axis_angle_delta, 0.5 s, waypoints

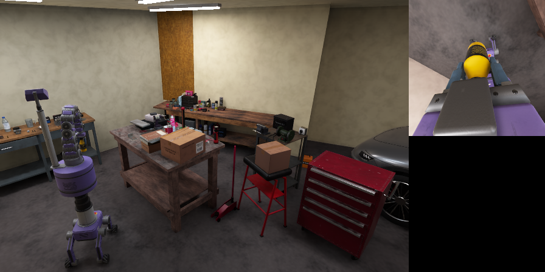R 438 51 230, 0 1 -100, 0 -100 -1, 58. Base. Camera -2150 -997 1391, 91 -11 -40, -12 -99 0

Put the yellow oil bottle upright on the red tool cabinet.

position: 0.0 0.0 0.1; gripper: 5.1
base: -2.6 -1.1 -0.6
